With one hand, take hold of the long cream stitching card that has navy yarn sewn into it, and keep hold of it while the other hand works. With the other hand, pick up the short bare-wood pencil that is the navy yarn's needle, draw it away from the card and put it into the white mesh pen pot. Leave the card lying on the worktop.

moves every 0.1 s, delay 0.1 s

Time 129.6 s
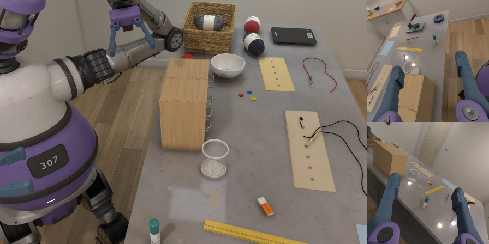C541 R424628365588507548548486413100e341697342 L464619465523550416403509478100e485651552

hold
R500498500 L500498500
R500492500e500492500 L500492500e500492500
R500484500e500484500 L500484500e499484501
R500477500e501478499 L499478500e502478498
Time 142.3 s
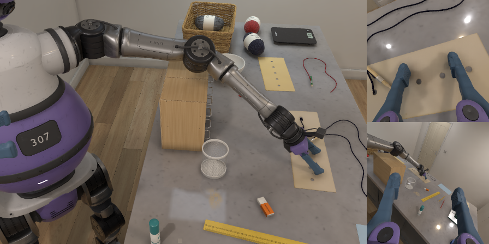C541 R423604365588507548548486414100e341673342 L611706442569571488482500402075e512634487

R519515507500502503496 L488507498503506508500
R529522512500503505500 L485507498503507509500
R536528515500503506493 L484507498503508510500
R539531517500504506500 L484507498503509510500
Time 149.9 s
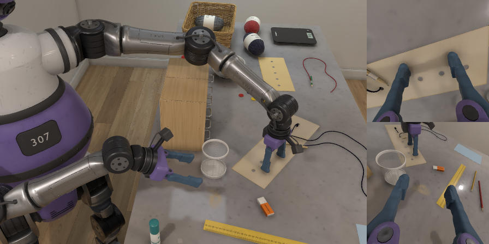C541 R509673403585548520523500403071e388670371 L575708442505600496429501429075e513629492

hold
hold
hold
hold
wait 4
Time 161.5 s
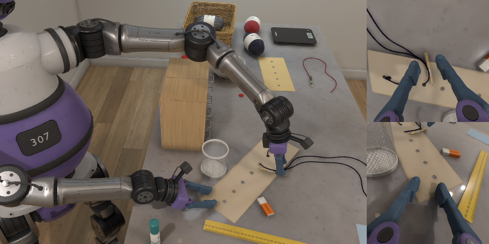C541 R522706405586547520522500402032e398662380 L577700429523597493472500404032e513624490

hold
hold
hold
hold
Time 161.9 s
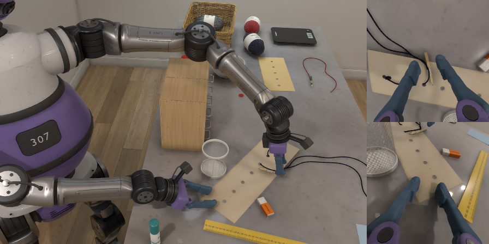C541 R522706405586547520522500402032e398662380 L577700429523597493472500404032e513624490

hold
hold
hold
hold
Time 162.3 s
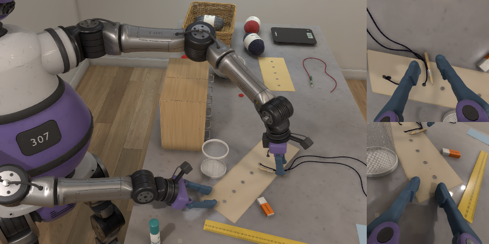C541 R522706405586547520522500402032e398662380 L577700429523597493472500404032e513624490

hold
hold
hold
hold
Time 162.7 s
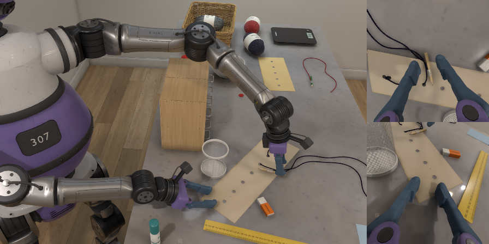C541 R522706405586547520522500402032e398662380 L577700429523597493472500404032e513624490

hold
hold
hold
hold
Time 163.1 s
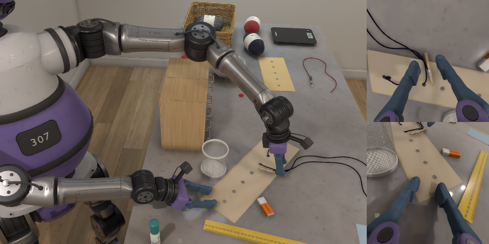C541 R522706405586547520522500402032e398662380 L577700429523597493472500404032e513624490

hold
hold
hold
hold
hold
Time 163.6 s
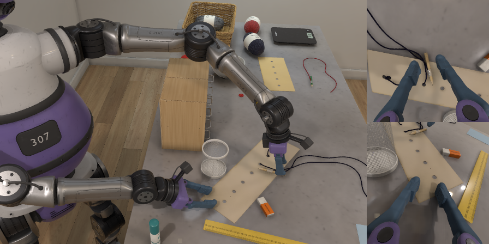C541 R522706405586547520522500402032e398662380 L577700429523597493472500404032e513624490

hold
hold
hold
hold
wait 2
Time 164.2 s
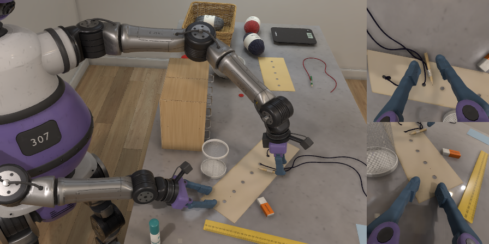C541 R522706405586547520522500402032e398662380 L577700429523597493472500404032e513624490

hold
hold
hold
hold
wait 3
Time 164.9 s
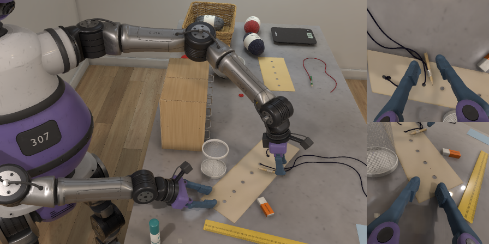C541 R522706405586547520522500403032e398662380 L577700429523597493472500404032e513624490

hold
hold
hold
hold
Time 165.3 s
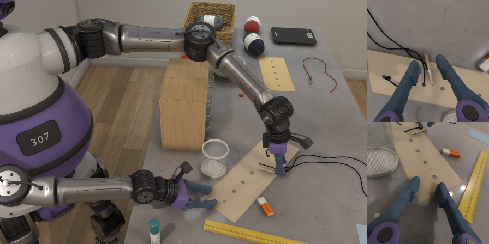C541 R522706405586547520522500403032e398662380 L577700429523597493472500404032e513624490

hold
hold
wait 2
L510507497502502504489
L518513494503504508486
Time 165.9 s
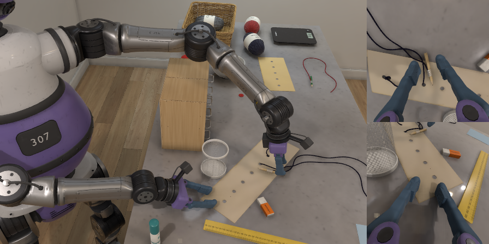C541 R522706405586547520522500403032e398662380 L577700429522597493472500404032e513626486

L514517494502504507500
L508517496501503504500
L503513496501506502500
L499508493501512501500
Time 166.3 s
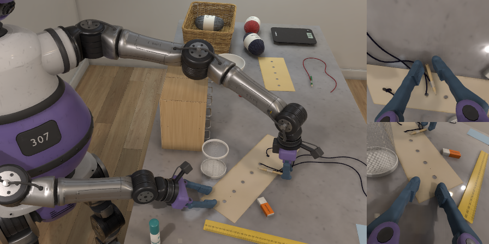C541 R522706405586547520522500403032e398662380 L582706427513599495466500406018e510633472

L497503492500516500500
L496502492500518500500
L496502493500518500500
L495503493500517500500
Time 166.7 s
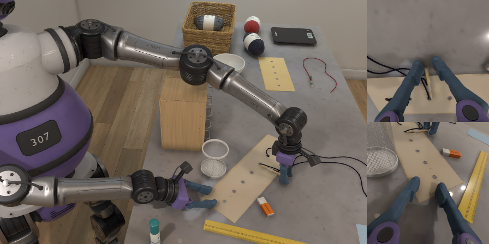C541 R522706405586547520522500403032e398662380 L580707424511599492444500417018e510634471

L497503499500511500500
L499503505
L501505505
L501507502
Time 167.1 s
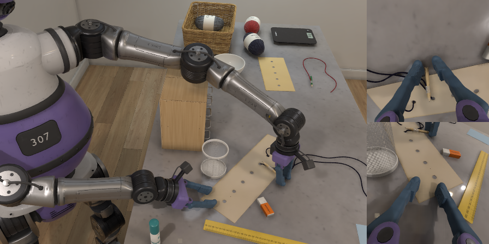C541 R522706405586547520522500403032e398662380 L579708424511599491433500426018e511633474

L501507500
hold
L501507500500500500491
L501507500500500500491
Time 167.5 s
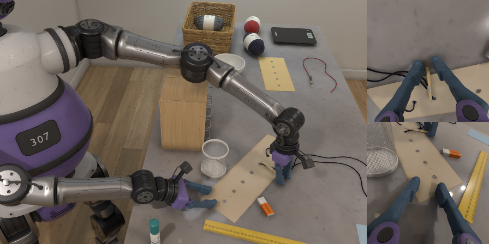C541 R522706405586547520522500403032e398662380 L579708424511599490433500426018e511634475

L501507500501500500491
hold
L502506501500500501492
hold
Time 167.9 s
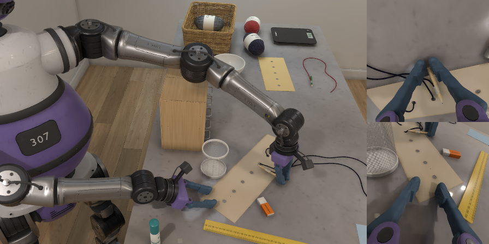C541 R522706405586547520522500403032e398662380 L579708424511599490433500426006e510634474

hold
L501509502501500500500
L501506502
L501499502
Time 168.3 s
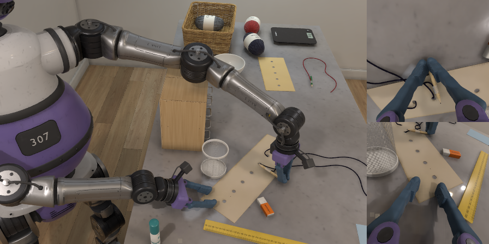C541 R522706405586547520522500403032e398662380 L579707424511599490433500426000e511633474

L501491502
L501482501
L501480500
L501488499
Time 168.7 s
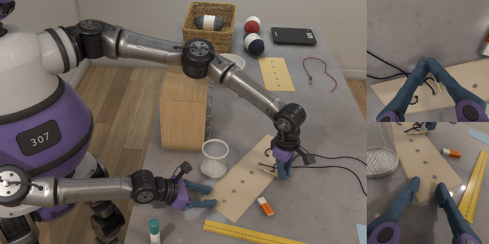C541 R522706405586547520522500403032e398662380 L579702424511599490433500426000e512629478

hold
L502501499
hold
hold
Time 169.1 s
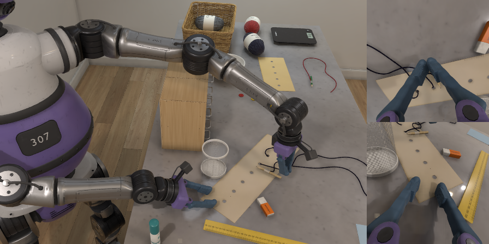C541 R522706405586547520522500403032e398662380 L579699424511599490433500426000e512629478

R501501500500500500500
hold
hold
hold
